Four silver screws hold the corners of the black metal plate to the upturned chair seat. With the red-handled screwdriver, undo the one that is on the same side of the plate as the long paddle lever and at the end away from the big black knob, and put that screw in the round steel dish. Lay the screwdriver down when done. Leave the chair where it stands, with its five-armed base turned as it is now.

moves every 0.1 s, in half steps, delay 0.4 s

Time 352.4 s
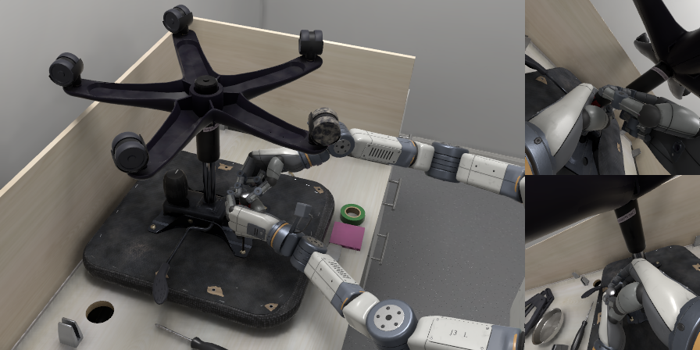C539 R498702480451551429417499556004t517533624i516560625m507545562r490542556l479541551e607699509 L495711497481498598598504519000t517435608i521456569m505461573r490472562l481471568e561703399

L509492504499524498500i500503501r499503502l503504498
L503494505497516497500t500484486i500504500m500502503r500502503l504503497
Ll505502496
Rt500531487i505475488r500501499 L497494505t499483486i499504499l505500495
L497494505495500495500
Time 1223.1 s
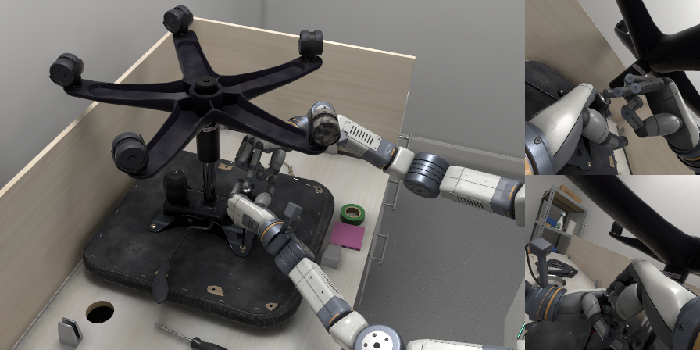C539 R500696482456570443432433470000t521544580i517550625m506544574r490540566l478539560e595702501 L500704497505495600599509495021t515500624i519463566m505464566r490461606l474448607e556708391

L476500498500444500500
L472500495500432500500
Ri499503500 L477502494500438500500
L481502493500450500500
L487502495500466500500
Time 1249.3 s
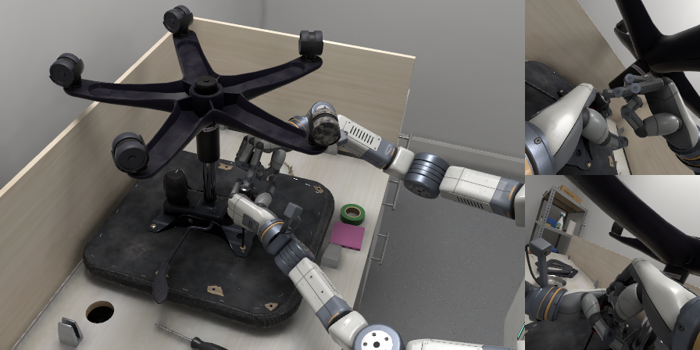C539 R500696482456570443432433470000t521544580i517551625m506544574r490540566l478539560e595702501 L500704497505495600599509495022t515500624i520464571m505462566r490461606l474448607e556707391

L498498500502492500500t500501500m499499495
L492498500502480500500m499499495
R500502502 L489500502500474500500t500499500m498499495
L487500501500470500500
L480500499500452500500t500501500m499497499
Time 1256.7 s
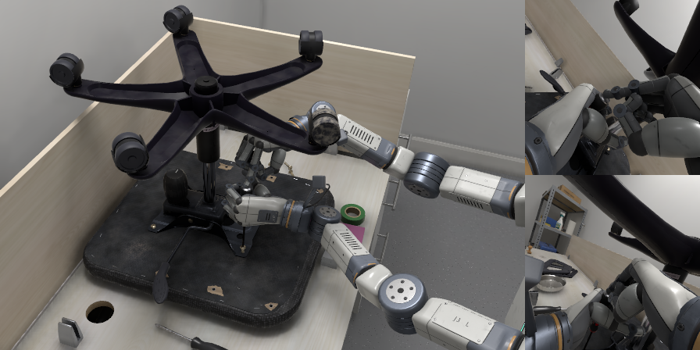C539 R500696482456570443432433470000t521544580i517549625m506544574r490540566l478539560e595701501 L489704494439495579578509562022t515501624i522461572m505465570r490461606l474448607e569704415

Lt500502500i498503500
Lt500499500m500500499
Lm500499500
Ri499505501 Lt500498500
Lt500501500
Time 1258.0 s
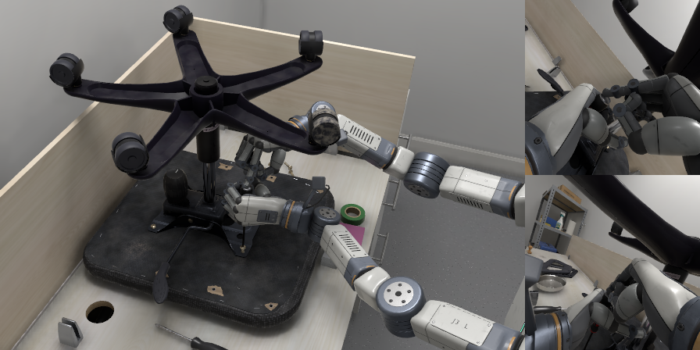C539 R500696482456570443432433470000t521544580i517551625m506544574r490540566l478539560e595701501 L491704495446495584583509554019t515500624i520465575m505465574r490461606l474448607e565705410

L515502499500538500500t500499500
L513500499500530500500
L509502498500526500500e499510487
Ri499503500 L504502499500518500500t500501500e501506494
Lt500501500
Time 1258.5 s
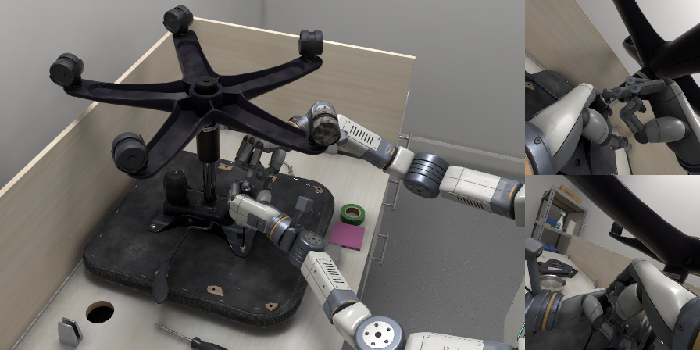C539 R500696482456570443432433470000t521544580i517551625m506544574r490540566l478539560e595702501 L498704497489495599599509511020t515500624i520465575m505465574r490461606l474448607e557706394

hold
hold
Ri499502500 Lt500499500i500499496m500499495
Lt500499500m500500494
L500500500t500501500i500499496m500499495
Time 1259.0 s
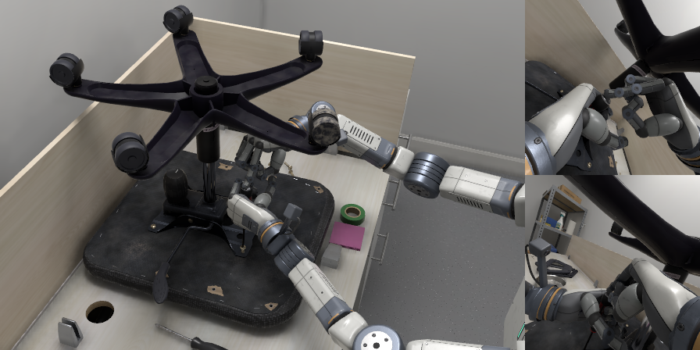C539 R500696482456570443432433470000t521544580i517551625m506544574r490540566l478539560e595701501 L500704497505495600599509495020t515500624i520465575m505465574r490461606l474448607e556708391

Lt500501500i500498497m500499495
Lt500500499i500498497m500499495
Ri500502500 Lt500499500i500498497m500499495
Li500498497m500498496
Li500498497m500497498
Lt500501500m500496500
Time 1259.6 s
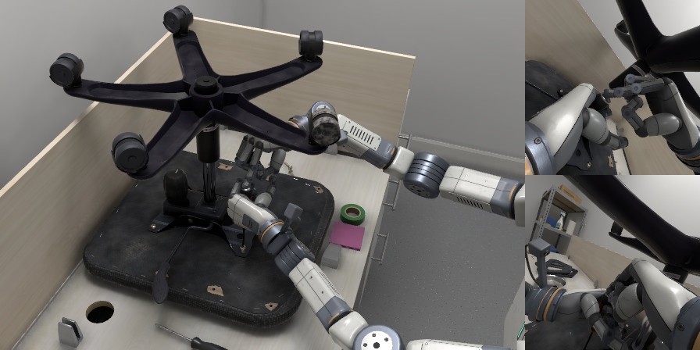C539 R500696482456570443432433470000t521544580i517551625m506544574r490540566l478539560e595702501 L500704497505494600599509495022t515501625i520463569m505464567r490461606l474448607e556708391

Lt500500499i501498498m500495502
Li501498498m500495502
Li501498498m500495502
Li500498497m499496500
Ri499501500 Lm499497498
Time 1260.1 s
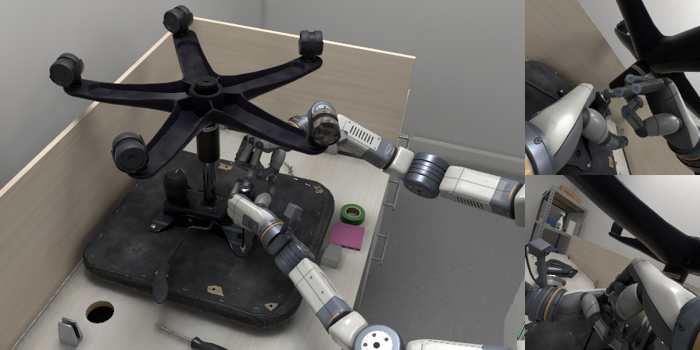C539 R500696482456570443432433470000t521544580i517551625m506544574r490540566l478539560e595702501 L500704497505494600599509495023t515500624i520461566m506462565r490461606l474448607e556708391

L500498500500498502500
L496498501500488502500
L492498500500478500500
L489498502500472500500
L484498500500460500500
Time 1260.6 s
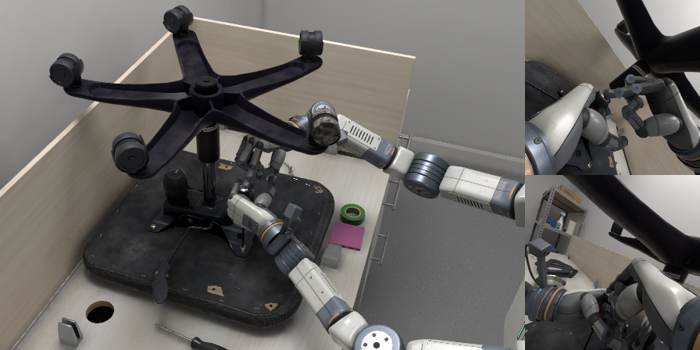C539 R500696482456570443432433470000t521544580i517551625m506544574r490540566l478539560e595702501 L500704497505495600600509496025t515499624i521459565m505460566r490461606l474448607e556708391

L474498498500440500500
L472500495498432500500
L477500492498442500500
L481500493500452500500
L489500495500470502500
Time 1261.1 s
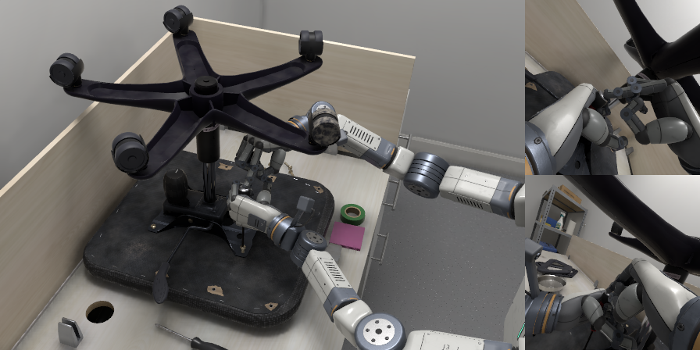C539 R500696482456570443432433470000t521544580i517550625m506544574r490540566l478539560e595701501 L494704496470494595595509530025t515500624i520459565m505460566r490461606l474448607e558705398

Ri499503500 L499500498498488500500
hold
L500500500500500500500
L500500502
Ri499504500
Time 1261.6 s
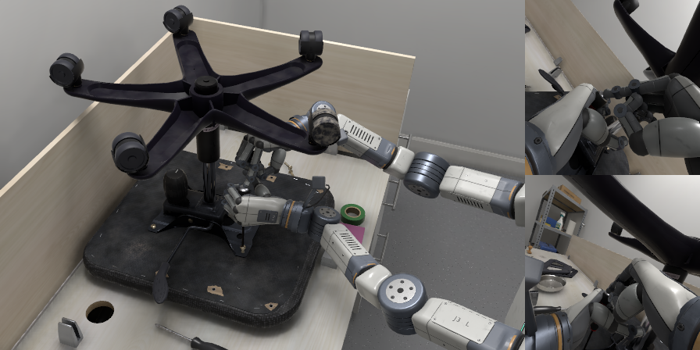C539 R500696482456570443432433470000t521544580i517549625m506544574r490540566l478539560e595701501 L489704494439494579578509561025t515499624i520459565m505460566r490461606l474448607e569703414

hold
Ri499504501 Lt500500501i500502503m500501505
Ri499505501 Lt500499501m500500506
Lt500500501i500502503m500499507
Ri499505501 Lt500502500i500502503m500500506
Lt500501500i500502503
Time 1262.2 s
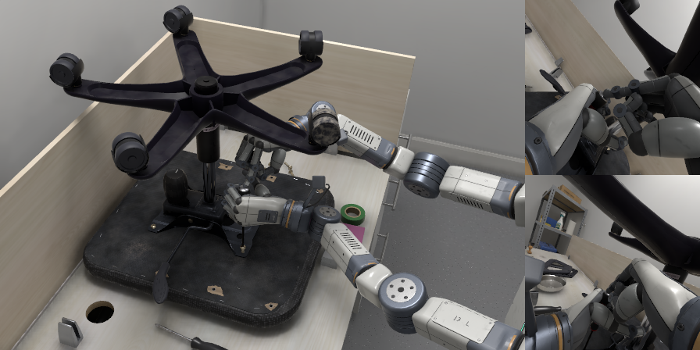C539 R500696482456570443432433470000t521544580i517549625m506544574r490540566l478539560e595701501 L489704494439495579578509562025t515500624i520459565m505460566r490461606l474448607e569703415

Li500502503m500503502
Lt500499500i500502503m500503499
Lt500502500i499502503m500502498
Lt500501500i499502502m500501498
Lt500499500i498502502
Li499503502m500500499
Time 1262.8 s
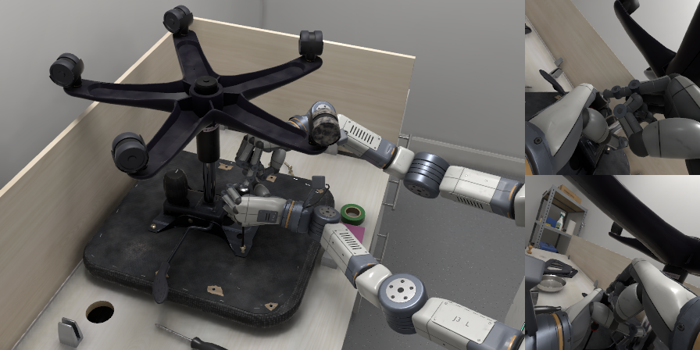C539 R500696482456570443432433470000t521544580i517550625m506544574r490540566l478539560e595701501 L489704494439495579578509561022t515501625i520464571m505462576r490461606l474448607e569703415

Li499502501
Lt500501500i501501499
Li502499497
L505500503500514500500t500500499i503498498
L513500507500534500500t500499500i502497499
L517500504500552500500i501497500e444508410
L527498507500568502500i499497500e449502405
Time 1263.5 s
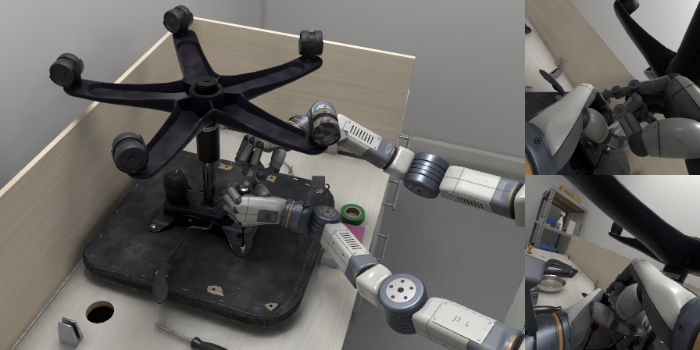C539 R500696482456570443432433470000t521544580i517550625m506544574r490540566l478539560e595701501 L489704494439495579578509561020t515500625i520467575m505463573r490461606l474448607e569703415

L526500504500564500500i498499501e464496427
L520502501500546500500i497502501
L514500501500534500500i497504500
L512500501500530500500i497505498
L508502500498524500500i499505498
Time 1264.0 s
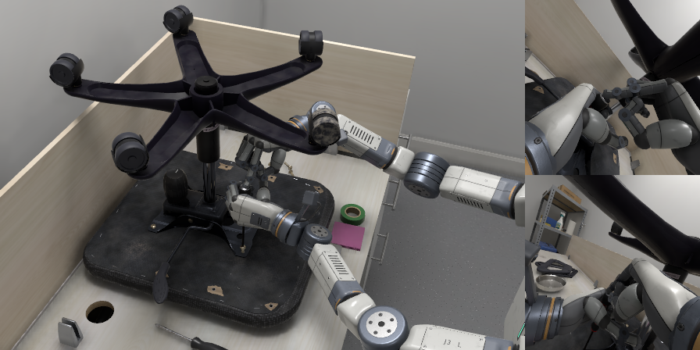C539 R500696482456570443432433470000t521544580i517551625m506544574r490540566l478539560e595701501 L496704497477494597597510524021t515500625i521463574m505463573r490461606l474448607e558705398

L504504499i502503498
Ri499504501 Lt500502500i503500499
Lt500501500i503496501m500500499
L500500500500500500500i502495502m501499495
Ri499502500 Lt500499500i501495502m502501493
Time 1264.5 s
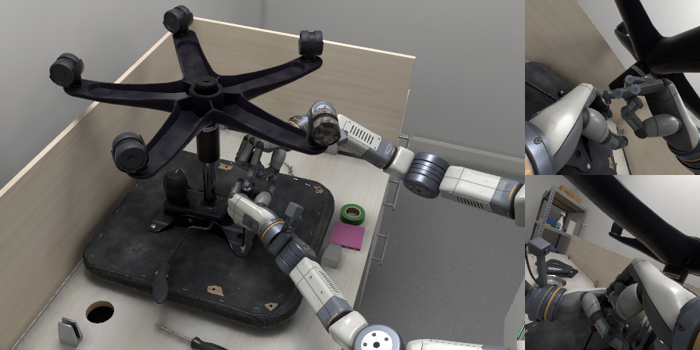C539 R500696482456570443432433470000t521544580i517550625m506544574r490540566l478539560e595702501 L500704497505495600599509496018t515500625i517469573m505463573r490461606l474448607e556707391

Li499496500m502500493
Li498497499m502500493
Lm501500493
Ri500501500 Lm499499493
Lm498499495
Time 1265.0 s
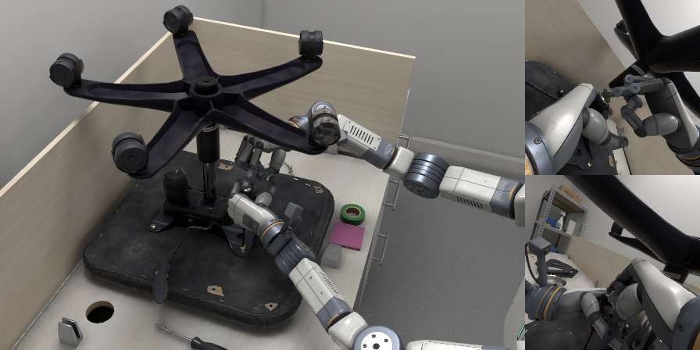C539 R500696482456570443432433470000t521544580i517552626m506544574r490540566l478539560e595702501 L500704497505495600599509495021t515500625i521464574m506463569r490461606l474448607e556708391

Ri500501500 Lm497497498
Lt500503500m497496500
Lt500502499m498495501
Ri499502500 Lt500500499m500495502
Lt500499500m502496500
